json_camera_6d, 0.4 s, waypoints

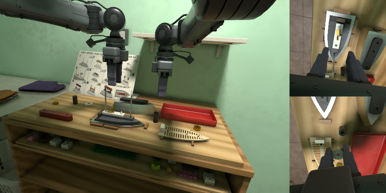R 66 -16 589, -6 95 31, 4 -31 95, 24. L -114 -59 577, -7 95 32, 24 -29 93, 39. Base. Camera 321, 7 -95 -31
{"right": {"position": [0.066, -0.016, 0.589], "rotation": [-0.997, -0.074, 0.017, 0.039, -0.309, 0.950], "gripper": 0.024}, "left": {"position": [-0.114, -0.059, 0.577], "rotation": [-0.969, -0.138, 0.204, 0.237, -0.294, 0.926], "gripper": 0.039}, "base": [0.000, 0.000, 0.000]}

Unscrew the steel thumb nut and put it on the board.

{"right": {"position": [0.115, 0.045, 0.611], "rotation": [-0.970, -0.134, 0.202, 0.233, -0.290, 0.928], "gripper": 0.000}, "left": {"position": [-0.108, -0.058, 0.576], "rotation": [-0.969, -0.134, 0.205, 0.237, -0.293, 0.926], "gripper": 0.039}, "base": [0.000, 0.000, 0.000]}
